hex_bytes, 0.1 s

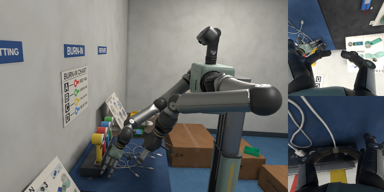R -180 695 1069, -42 91 -4, -2 -5 -100, 12, tips 0 -17 129, 23 78 145, 0 12 131, -23 78 145. L 7 472 792, -44 89 14, -30 1 -95, 23, tips 0 21 129, 23 -102 129, 0 -19 131, -23 -101 131. Base. Camera 724, 1 23 97, 100 -5 0

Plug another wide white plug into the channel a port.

8428127917B680975FDA28007DD8008008008008008298018008008008027FD7FC800800800D21800800800800800800800800800800800800800800800
